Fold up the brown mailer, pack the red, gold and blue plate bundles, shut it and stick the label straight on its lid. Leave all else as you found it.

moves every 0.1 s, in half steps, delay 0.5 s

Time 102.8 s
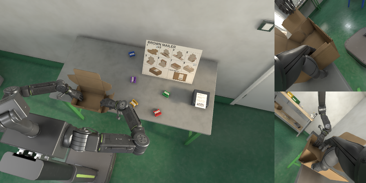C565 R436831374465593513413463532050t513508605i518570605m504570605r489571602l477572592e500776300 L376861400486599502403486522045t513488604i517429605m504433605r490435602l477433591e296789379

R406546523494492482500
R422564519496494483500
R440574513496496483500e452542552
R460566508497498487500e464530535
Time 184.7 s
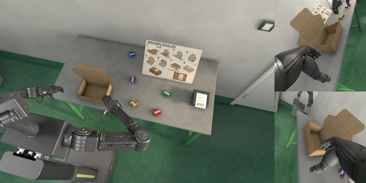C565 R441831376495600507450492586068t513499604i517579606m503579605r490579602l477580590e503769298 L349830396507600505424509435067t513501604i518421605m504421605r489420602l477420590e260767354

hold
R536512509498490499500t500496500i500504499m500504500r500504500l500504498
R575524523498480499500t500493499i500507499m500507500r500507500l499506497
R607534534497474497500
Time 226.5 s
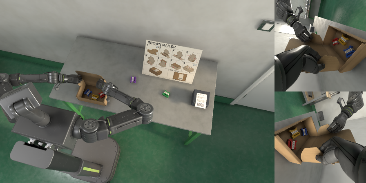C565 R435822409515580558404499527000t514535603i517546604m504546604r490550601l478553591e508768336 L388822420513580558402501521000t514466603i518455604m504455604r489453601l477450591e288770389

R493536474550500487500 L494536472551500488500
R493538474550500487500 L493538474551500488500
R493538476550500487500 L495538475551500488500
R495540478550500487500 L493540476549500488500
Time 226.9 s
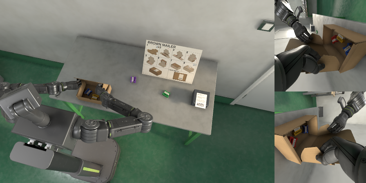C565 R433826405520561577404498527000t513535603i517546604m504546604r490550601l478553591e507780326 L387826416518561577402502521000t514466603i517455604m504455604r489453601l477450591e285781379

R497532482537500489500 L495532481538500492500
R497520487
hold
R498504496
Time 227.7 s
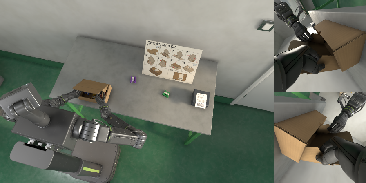C565 R432834400525521595403497526000t513535603i517546604m504546604r490550601l478553591e498797309 L386834411522521595403503522000t514466603i517455604m504455604r489453601l477450591e286797358

Rt496485502i499503500r501508502l500507500
Rt495481503i498508502m501507503r501508502l500507500 Lt501487495m500501500
Rt495481501i499508502m501507503r501508502l501507500
Rt496481500i500508502m500508503r500508501l501507499
Rt497481498i501508501m500508502r500508501l501507499
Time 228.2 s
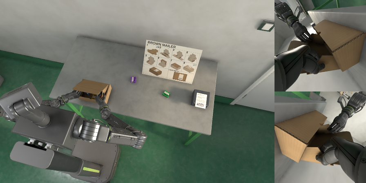C565 R432834400525521595403497526001t513533603i517547604m504547604r490552602l477556591e497797308 L386834411522521595402503522000t514466603i517455604m504455604r489453601l477450591e286797358

Rt498483497i501508501m500508501r500508501l501507499
Rt498486497i501508501m500507501r500508500l501507499
Rt498489497i501508501m500507501r500508500l500506499
Rt499490497i501508500m500507501r500508500l499506498
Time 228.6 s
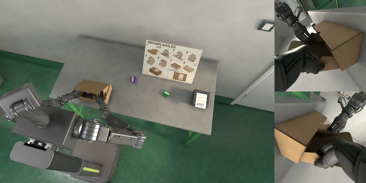C565 R432834400525521595403497526030t508512605i515554606m504555607r491561604l478565592e497797308 L385834411522521595402503522000t513466603i517455604m504454604r489453601l477450591e286797358

Rt499491497i501508500m500507500r499508499l499505499
Rt499491496i501508500m499506500r499508499
Rt499492496i500508500m499506500r499508499
R501498493t499493496i500508499m500506499r500508498l500503499
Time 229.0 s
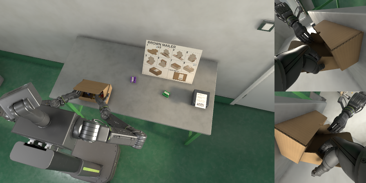C565 R432834400525521595403497526059t505492603i516564607m504564608r491571605l479573591e497797308 L385834411522521595402503522000t513466603i517455604m504454604r489453601l477450591e286797358

R499492466502500501500t499495496i500508498m500506499r500508498
R502486437503502505500t500496498i500508498m500505499
R516486427510508516500t500498499i500504499m500506499l499502499
R532488436517514530500m500506499
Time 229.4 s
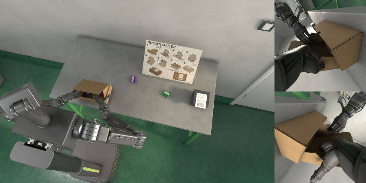C565 R432834400525521595403497526079t504482599i517574607m504572609r490581604l478579589e497797308 L385834411522521595402503522000t513466603i517455604m504454604r489453601l477450591e286797358

R544488453521518541500i500501500m500506499e509482466
R546486466522518549500i500501500m500506499
R545482477520516555500m500506498
R540476486514514558500i500502499
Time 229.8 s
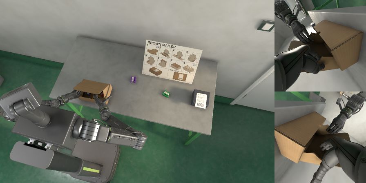C565 R432834396525521595404496526081t503477596i517583606m503578608r490589602l478582588e498796306 L385834411522521595403503522000t513466603i517455604m504454604r489453601l477450591e286797358

R534466494505508561500
R526458500496504561500i500502500
R515450507486498561500i500499501 Li500509497
R505446512480492559500
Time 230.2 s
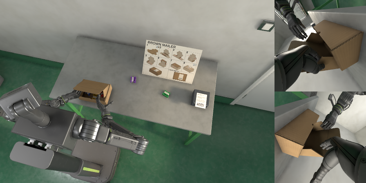C565 R438832387530517594409476533081t503478597i517585605m503585607r490590602l477583588e500793299 L385834411522521595402503522000t513466603i517455604m504454604r489453601l477450591e286797358

R496442517474488554500i500501499
R489440520471482551500i500503499
R481438523468478549500 Lt503486494
R477436525465474546500
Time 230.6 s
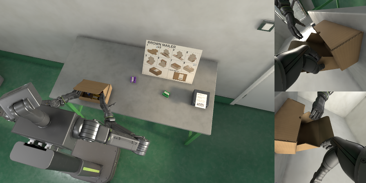C565 R444827386528523593424447537081t503478597i517587605m503589605r490590602l477583588e502790298 L385834411522521595402503522000t513466603i517455604m504454604r489453601l477450591e286797358

R474436528464472543500
R472436528463470542500
R470436530463470542500
R466436532463470542500
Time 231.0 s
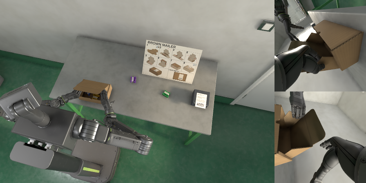C565 R443818389511545589442430542081t503477597i517587605m503589605r490590602l477583588e507781299 L386834411522521595402503522000t513466603i517456605m504455604r489453601l477450591e286797358

R454436534463472542500
R437438539466476542500
R412448541472484534500
R389464541481496523500e474530626
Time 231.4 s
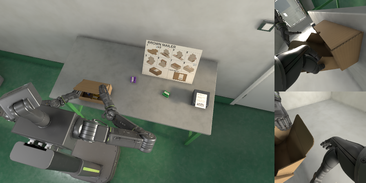C565 R438809393485561578453427549081t503477596i517589604m503589605r490590602l477583588e511775303 L386834411522521595402503522000t513466603i517456605m504455604r489453601l477450591e286797358

R370480538490506512500e453552640
R370492533493512505500
R403498521497510500500
hold
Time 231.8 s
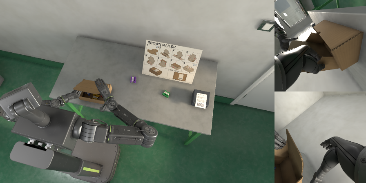C565 R430800399461569560462428558081t503477596i517589604m503589605r490590602l477583588e511773313 L386834411522521595402503522000t513466603i517456605m504455604r489453601l477450591e286797358

R479498501
R494498498
hold
hold
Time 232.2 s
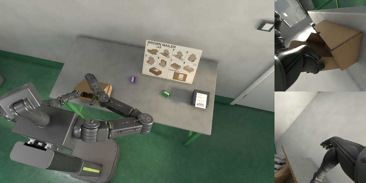C565 R411796405456570557469429563081t503477596i517589604m503589605r490590602l477583588e503782333 L385834411522521595402503522000t513466603i517456605m504455604r489453601l477450591e286797358

R501502498498500499500 Lt502489496i500507497m500501500
R501506498496500499500 Lt501496499i500502499
R504508498 Lt500501500i500499500m500499500r500499500
R504510498496498499500 Lt500501500i500498500r500498500l500498500
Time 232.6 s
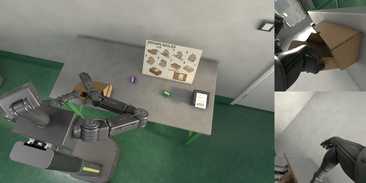C565 R406796406458570558470429564081t503477596i517589604m503589605r490590602l477583588e501783336 L385834411522521595402503522000t513466603i517456605m504454604r489453601l477450591e286797358

R503510497494498498500 Lt500501500i500498500m500497500r500497500l500497500
R503508497 L501498496t500501500i500497500m500497500r500497500l500496500
R503506497t500497498 L496494476t501506500i500492500m500493500r500494500l500494500
R503504497498500499500t500496497 L491490457t500514500i500487500m500488500r500489501l500490500
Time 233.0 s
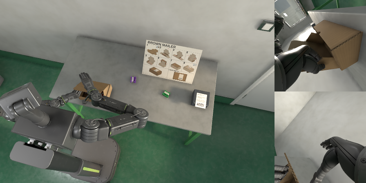C565 R406797406458571556469430565081t503477596i517589604m503589605r490590602l477583588e501783336 L385834411522521595402503522000t513468604i517455605m503454605r489453601l477450591e286797358

Rt501496497 L487486440t500519501i500483501m500484501r500484501l499487501
Rt502496498 L478484438t500520501i500481501m500483501r500482501l499482500
R498500496t502497499 L445484460t500519500i500481500m500481500r500485501l500485499
R499502494t501499500 L411484489t500518500i500481500m500481500r500483500l501486497
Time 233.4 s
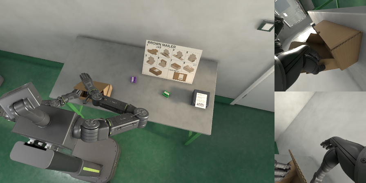C565 R407799406458573554468432566081t503477596i517589604m503589605r490590602l477583588e502782336 L385834410522521595402503522007t513471604i517452605m503451605r489449601l477446591e285797358

R498506493t504499500 L385484514497498500500t500518499i500484500m500481500r500484500l501488495
R496512489497502497500t506498499 L379484530492496501500i500489500m500486500r500488499l500490496
R493536476488508495500t505497499 L404486551479490501500i500493499r500491499l500493496
R491564464479514491500t500499499 L439490569466482503500
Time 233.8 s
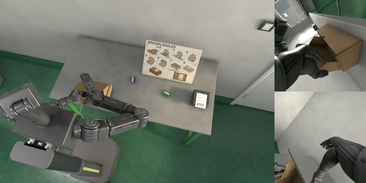C565 R407799406459573554468433567081t503475595i517589604m503589605r490590602l477583588e502782336 L382832402522521595402503522049t513492605i517430606m503431605r489429603l476427592e281794354

R490590461468520489500t496500500e472536508 L475494581456476503500
R491602464460524485500t499501500e468538517 L501494584448474504500t500501500
R496608471453526485500t499500500e463534526 L521496582443478503500
R499610479449526484500t501498499 L535496578441482503500
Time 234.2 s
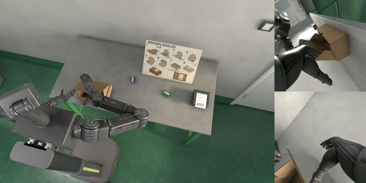C565 R407800405459574553468434567081t506475595i517589604m503589605r490590602l477583588e502783336 L366830404521524595402503521081t513509604i517414605m503412606r489414602l477415588e273782354

R501612486446526484500t499498499 L548500571439486505500
R503606490446524487500t502497498 L560502565438492506500
R502576491461516491500t503496498 L572504557437498508500
R502542494478510495500t504496498 L585504551437502508500e586474619
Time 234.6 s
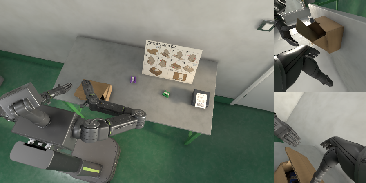C565 R405817399471586541473451583081t503477596i517589604m503589605r490590602l477583588e497789338 L361830419507549587400505506081t513511603i517411604m503411605r489410602l477412585e272775361

Rt502498499 L598504542438508506500e600466621
Rt503500500 L607506536438512506500e614468614
Rt502501501 L614508531439516505500
R503500497500500500500t501501501 L619508528439518505500
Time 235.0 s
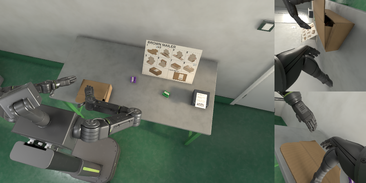C565 R406834397482597518482479596081t504475595i517589604m503589605r490590602l477583588e490794342 L369832430501575567400503498081t513511603i517411604m503411605r489410602l477412585e280775377

Rt500501501 L622510525442518504500
L623514521443518503500
Rt500502501 L607526508453516500500
L586542496467512499500
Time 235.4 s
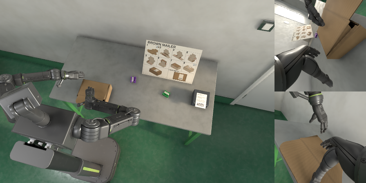C565 R406836396483597515484482597081t506474594i517589604m503589605r490590602l477583588e490794342 L382835435500591542400499502081t513511603i517411604m503411605r489410602l477412585e291771391

Rt498501500 L558556486
Rt496500499 L538560482493502499500
Rt495500499 L522552479
L513538477
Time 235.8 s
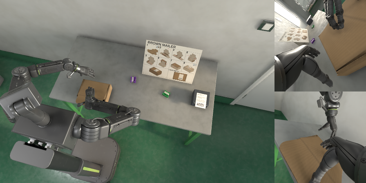C565 R406836396484598514484483597081t506474595i517589604m503589605r490590602l477583588e490794342 L401838439499599511401498512081t513511603i517411604m503411605r489410602l477412585e314771404

R498500499t497501500 L503522474
Rt499501501 L497510472500500500500
Rt500502501 L495504478
Rt501502502
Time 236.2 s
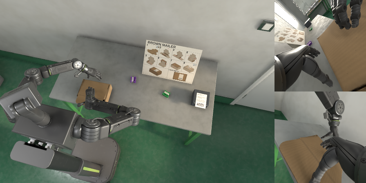C565 R406836396483598515484483597081t504475595i517589604m503589605r490590602l477583588e490794342 L411847437500600500401500517081t513511603i517411604m503411605r489410602l477412585e331779404

Rt504500501
Rt502500500 Li501500500
Rt504495497
Rt502494496 Lt502500500
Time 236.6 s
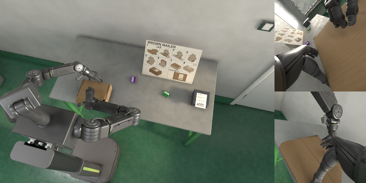C565 R406836396483598515484483597081t502477596i517589604m503589605r490590602l477583588e490794342 L412850434500600500401500516081t512511603i517411604m503411605r489410602l477412585e330780403

Rt498496497
Rt496499499
Rt499501500
Rt504501502 Li500499500
